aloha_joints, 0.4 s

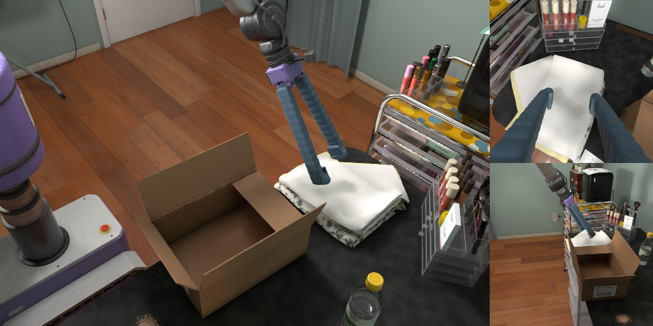R joints 45 56 82 -49 19 70, 680 -784 143, 17 -51 -84, -95 -33 1, 90. Torso joints 205. Camera -23 -1268 949, 46 55 -70, 77 -64 1
[0.781, 0.970, 1.436, -0.853, 0.328, 1.217, 0.48, 0.205]

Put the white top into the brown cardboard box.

[0.788, 1.078, 1.339, -0.864, 0.315, 1.216, 0.48, 0.205]
